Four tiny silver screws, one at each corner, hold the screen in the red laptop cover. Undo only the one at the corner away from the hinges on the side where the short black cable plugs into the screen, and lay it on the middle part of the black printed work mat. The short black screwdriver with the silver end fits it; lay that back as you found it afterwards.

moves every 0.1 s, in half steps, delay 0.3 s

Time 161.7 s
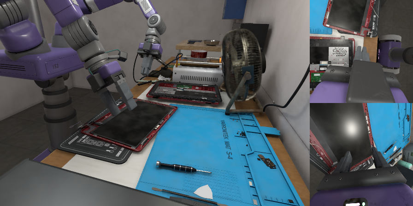C524 R484559366547586482578450463068e417446382 L495552437479582446407500536004e471463519

R470512533468442516500
R476512527472450516500
R476510527471448514504
R471514530464436518500
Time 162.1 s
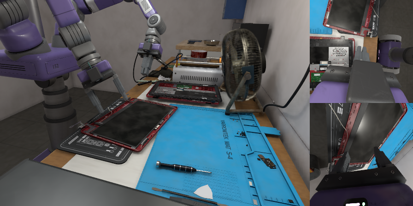C524 R475561378546586480587461530073e418442387 L495552437479582446407500536004e471463519

R468518532459428521500
R476516527466438517500
R485510518476458511500
R491506508488478507500
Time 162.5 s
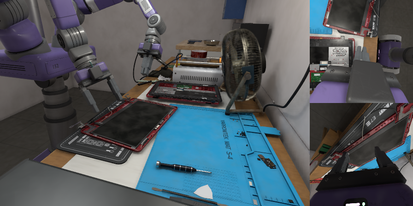C524 R469564384545587478566484573077e422441393 L495552437479582446407500536004e471463519

hold
hold
hold
R499514498502500499500
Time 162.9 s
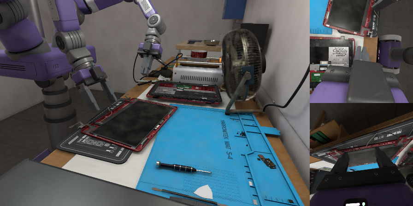C524 R466566387545586477544500590077e426441399 L495552437479582446407500536004e471463519

R496524497500498500500
R498526497500498500500
R504518495
R507510496
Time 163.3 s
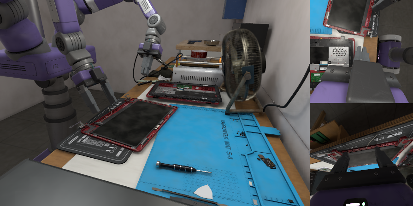C524 R466568387545587478544500590077e427442398 L495552437479582446407500536004e471463519

R510502494
R517500493500498500500
R522498490500496500500
R527500487500496500500
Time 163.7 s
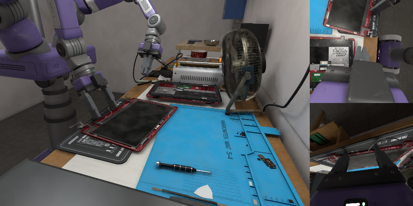C524 R467571386545587478543500590077e429446396 L495552437479582446407500536004e471463519

R540500482500494500500
R547502478500492500500
R553502477500492500500
R553502477500492500500
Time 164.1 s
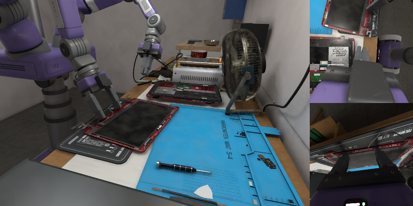C524 R471571384545587479541500591077e429447396 L495552437479582446407500536004e471463519

R555502476499492498500
R552502475499492498500
R552502475500492500500
R555502476500492500500
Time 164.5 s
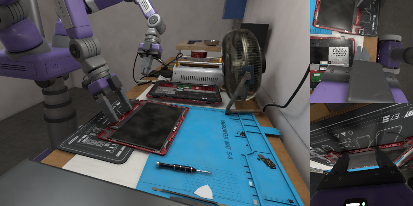C524 R482571379546587483535500594077e430449395 L495552437479582446407500536004e471463519

R555502476499492498500
R553502477499492498500
R552502475499494498500
R549502477499494498500
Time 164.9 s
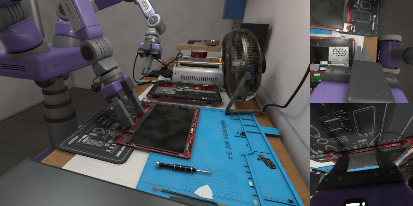C524 R494571374547587486529500596077e431453392 L495552437479582446407500536004e471463519

R542504481499494498500
R533504486
R522504490499498498500
R513504495
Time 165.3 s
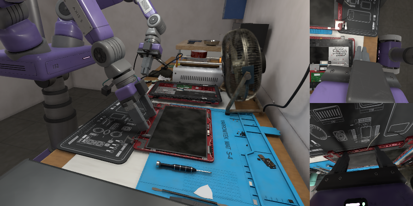C524 R504571370548587489523500597077e433459390 L495552437479582446407500536004e471463519

R505504497
hold
hold
R500500500
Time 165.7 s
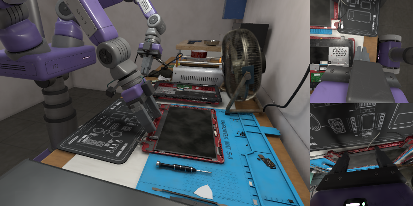C524 R508571368549587490521500598077e434462388 L495552437479582446407500536004e471463519

R497494499
R491482500
R483472503
R477464504
R472460500501500502500 L499500498
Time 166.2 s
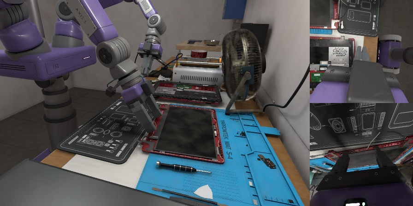C524 R507570368549587489522500598077e433461388 L495552437479582446407500536004e471463519

R465456487 L498500492500498500500
R457456473500500504500 L495500482500496500500
R450454460501500506500 L490500466502494499500
R444452449501500506500 L488502454502490499500
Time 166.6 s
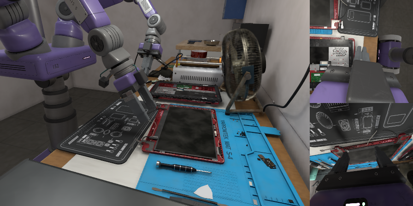C524 R502562368549587489522500598077e429454389 L495552437479582446407500536004e471463519

R436452435502500508500 L485502442500488500500
R430450425503500510500 L484500435500486500500
R422448411503500510500 L483502434500486500500
R418448404503500510500 L482502432499486498500
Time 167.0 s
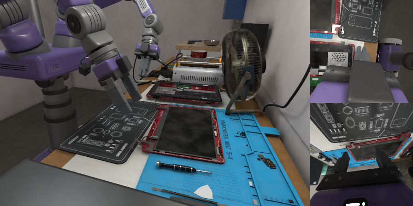C524 R491551358545589490522500598077e419445384 L493552429482582446405500531004e471462514

R421450405503500510500 L483504429499486498500
R428456412501500511500 L482506427500484500500
R445466430502500508500 L481510426500484500500
R463478454501500506500 L480514420500482500500
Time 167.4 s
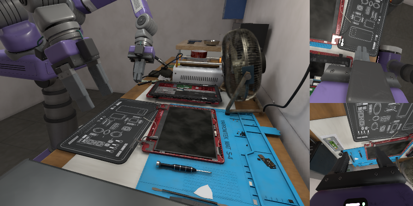C524 R474540339539592492522500598077e403440377 L489552414488582444402500521004e469461503

R482490476 L478526412500482500500
L477536407499480498500
L477542410499480498500
L478542416500482500500
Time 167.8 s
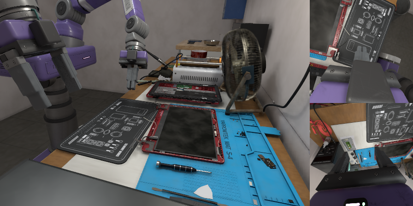C524 R463533326534594493522500598077e396440374 L485555397495582443400499508004e466461488

L482540436500486500500
R500500500 L490536458499490498500
L495528480
L499520494
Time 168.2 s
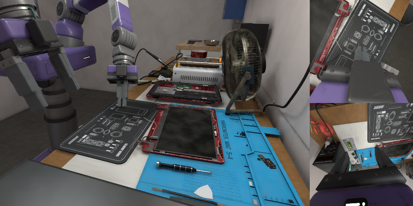C524 R463533325533594493522500598077e396440374 L480564378503582443400499495004e458469468

L500514500
L500512500
L500508500
L500504500
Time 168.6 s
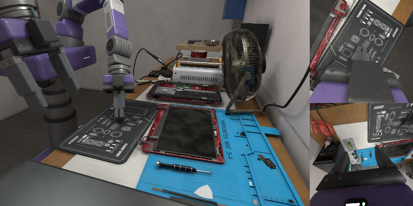C524 R463533325533594492522500598077e396440374 L480570374505582443400500491004e455474462

L500502500
hold
hold
L501502502
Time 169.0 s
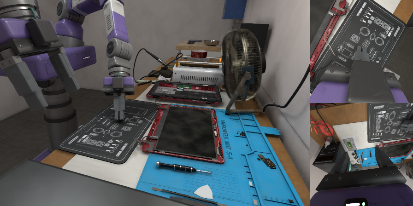C524 R463533325533594492522500598077e396440374 L479571374505582443400500491004e455476461

L500504500
L500504500
L500502500500500500517
hold
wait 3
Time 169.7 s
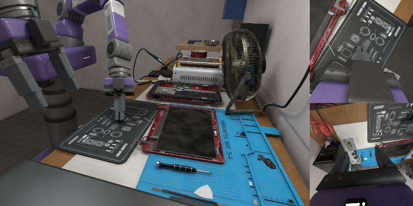C524 R463533325533594492522500598077e396440374 L480572374505582443400500491004e455476461

hold
hold
hold
hold
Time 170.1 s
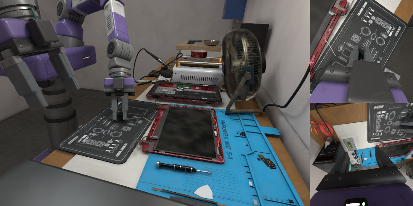C524 R463533325533594492522500598077e396440374 L480572374505582443400500491020e455476461

hold
L497496499
L498490501500500500520
L501478506
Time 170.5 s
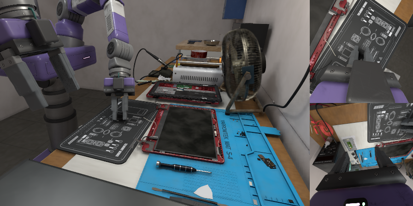C524 R463533325533594492522500598077e396440374 L480572374505582443400500491020e455476461

L500466516
L497444527
L497424536
L498416540
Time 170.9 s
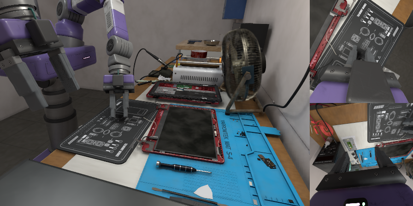C524 R463533325533594492522500598077e396440374 L479569375505582443400500491035e455474462

L498420540
L499436531501500502500
L497458520
R500500500 L499480510
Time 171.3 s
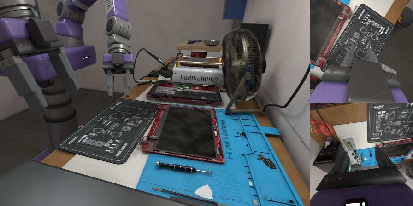C524 R463533325533594493522500598077e396440373 L479553383506582442400501491040e455459470

hold
hold
hold
hold
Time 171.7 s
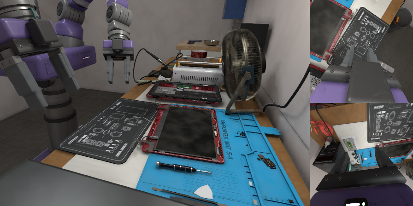C524 R463533325533594492522500598077e396440374 L478545387505582443400500491040e453451475

hold
hold
hold
hold
